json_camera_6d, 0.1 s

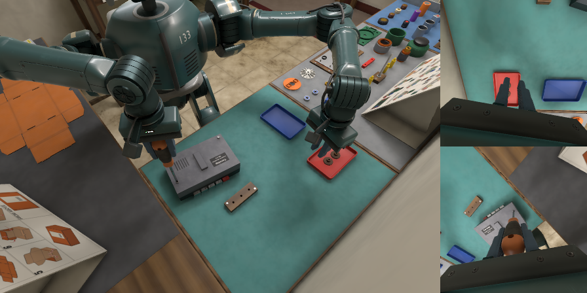R -129 13 561, 6 57 82, -99 13 -2, 31. L 268 8 662, 5 56 83, -47 -72 51, 18. Base. Camera 676, -5 -56 -83
{"right": {"position": [-0.129, 0.013, 0.561], "rotation": [0.121, 0.814, -0.568, -0.991, 0.131, -0.023], "gripper": 0.031}, "left": {"position": [0.268, 0.008, 0.662], "rotation": [-0.881, 0.415, -0.225, -0.469, -0.718, 0.514], "gripper": 0.018}, "base": [0.000, 0.000, 0.000]}

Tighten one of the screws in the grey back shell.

{"right": {"position": [-0.127, 0.014, 0.563], "rotation": [-0.376, 0.773, -0.510, -0.925, -0.280, 0.257], "gripper": 0.001}, "left": {"position": [0.268, 0.008, 0.662], "rotation": [-0.881, 0.415, -0.225, -0.469, -0.718, 0.514], "gripper": 0.018}, "base": [0.000, 0.000, 0.000]}
